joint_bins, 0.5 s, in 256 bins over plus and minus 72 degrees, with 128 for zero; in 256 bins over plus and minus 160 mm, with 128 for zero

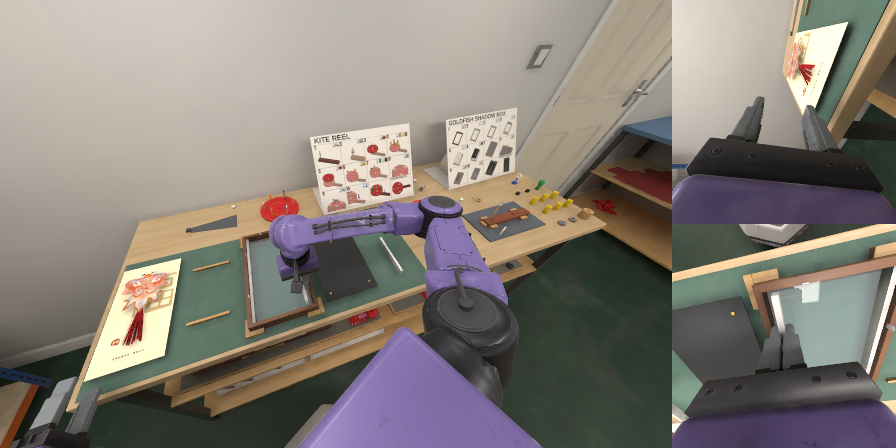R joints 67 61 105 123 -65 -112 121, 413 -209 57, -1 0 -100, 41 91 0, 7. L joints 91 83 47 123 -81 42 42, 514 263 75, 91 -40 -12, -11 5 -99, 54. Torso joints 706. Base. Head -43 45. Camera 109 -55 623, 52 -48 -71, -68 -73 0

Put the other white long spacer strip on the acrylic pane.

124 127 125 126 119 135 124 0 128 128 128 128 128 128 128 147 128 128 128 128 128 128
